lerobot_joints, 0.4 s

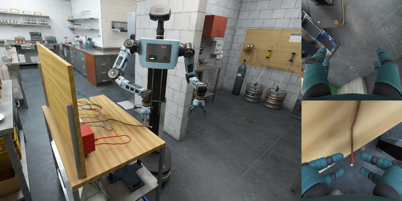R joints 36 24 -81 91 40 -79 -119, 354 -66 900, 0 -4 -100, -99 -14 0, 31, tips 19 -23 109, 19 24 109, -19 24 109, -19 -24 109. L joints -29 14 14 122 19 -95 -94, 272 340 952, 0 0 -100, 0 100 0, 112, tips 19 66 131, 19 -66 131, -19 -66 131, -19 66 131. Torso joints 928. Base. Camera 1453 27 1540, -92 -5 -39, -7 100 5
{"right_j1.pos": 36.3, "right_j2.pos": 24.2, "right_j3.pos": -81.0, "right_j4.pos": 91.1, "right_j5.pos": 39.7, "right_j6.pos": -79.3, "right_j7.pos": -119.0, "right_grip.pos": 28, "right_thumb_x.pos": 18.6, "right_thumb_y.pos": -23.3, "right_thumb_z.pos": 109.0, "right_index_x.pos": 18.6, "right_index_y.pos": 24.1, "right_index_z.pos": 109.3, "right_middle_x.pos": -18.6, "right_middle_y.pos": 24.1, "right_middle_z.pos": 109.3, "right_ring_x.pos": -18.6, "right_ring_y.pos": -23.7, "right_ring_z.pos": 109.3, "left_j1.pos": -28.9, "left_j2.pos": 14.3, "left_j3.pos": 13.6, "left_j4.pos": 121.9, "left_j5.pos": 18.8, "left_j6.pos": -95.4, "left_j7.pos": -93.7, "left_grip.pos": 100, "left_thumb_x.pos": 18.6, "left_thumb_y.pos": 66.0, "left_thumb_z.pos": 131.1, "left_index_x.pos": 18.6, "left_index_y.pos": -66.1, "left_index_z.pos": 131.1, "left_middle_x.pos": -18.6, "left_middle_y.pos": -66.1, "left_middle_z.pos": 131.1, "left_ring_x.pos": -18.6, "left_ring_y.pos": 66.0, "left_ring_z.pos": 131.1, "t1.pos": 927.9, "forward.pos": 0.0, "left.pos": 0.0, "turn_left.pos": 0.0}

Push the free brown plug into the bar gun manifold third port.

{"right_j1.pos": 34.4, "right_j2.pos": 19.6, "right_j3.pos": -83.5, "right_j4.pos": 80.1, "right_j5.pos": 35.8, "right_j6.pos": -75.3, "right_j7.pos": -118.3, "right_grip.pos": 13, "right_thumb_x.pos": 18.6, "right_thumb_y.pos": -13.9, "right_thumb_z.pos": 106.1, "right_index_x.pos": 18.6, "right_index_y.pos": 11.6, "right_index_z.pos": 104.4, "right_middle_x.pos": -18.6, "right_middle_y.pos": 11.6, "right_middle_z.pos": 104.4, "right_ring_x.pos": -18.6, "right_ring_y.pos": -11.2, "right_ring_z.pos": 104.4, "left_j1.pos": -28.9, "left_j2.pos": 14.3, "left_j3.pos": 13.6, "left_j4.pos": 121.9, "left_j5.pos": 18.8, "left_j6.pos": -95.4, "left_j7.pos": -93.7, "left_grip.pos": 100, "left_thumb_x.pos": 18.6, "left_thumb_y.pos": 66.1, "left_thumb_z.pos": 131.0, "left_index_x.pos": 18.6, "left_index_y.pos": -66.1, "left_index_z.pos": 131.0, "left_middle_x.pos": -18.6, "left_middle_y.pos": -66.1, "left_middle_z.pos": 131.0, "left_ring_x.pos": -18.6, "left_ring_y.pos": 66.1, "left_ring_z.pos": 131.0, "t1.pos": 927.9, "forward.pos": -0.1, "left.pos": -0.1, "turn_left.pos": 0.0}
